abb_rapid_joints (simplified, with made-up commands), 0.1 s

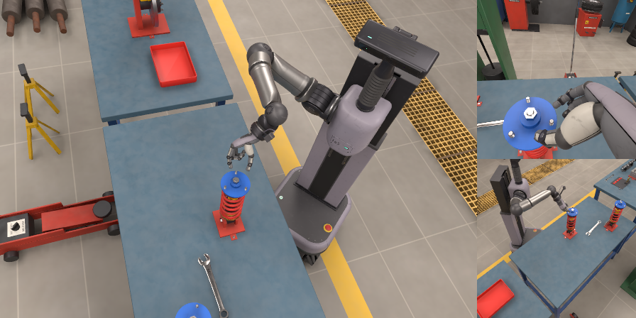R joints 154 59 50 116 82 79 -46, 512 -215 347, 52 37 -77, 37 -91 -18, 27, tips 12 12 105, 13 67 106, 6 37 62, -8 33 56. Torso joints 668. Base. Camera 1082 65 1349, -49 -25 -83, -57 81 9
MoveAbsJ [153.6,59.2,49.9,115.9,82.3,78.6,-46.2], v10, fine, tool0;
g_MoveTo 27.2;
Set_thumb [12.4,12.1,104.9];
Set_index [12.5,66.8,105.5];
Set_middle [5.7,37.1,61.8];
Set_ring [-8.3,33.5,55.6];
Set_torso [667.5];
Set_base [0.0,0.0,0.0];

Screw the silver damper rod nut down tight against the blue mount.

MoveAbsJ [154.9,64.8,52.7,122.3,79.5,82.0,-43.4], v300, fine, tool0;
g_MoveTo 56.9;
Set_thumb [12.4,-10.9,102.9];
Set_index [12.5,88.8,103.5];
Set_middle [5.7,37.1,61.9];
Set_ring [-8.3,33.5,54.9];
Set_base [-0.1,-0.1,0.0];
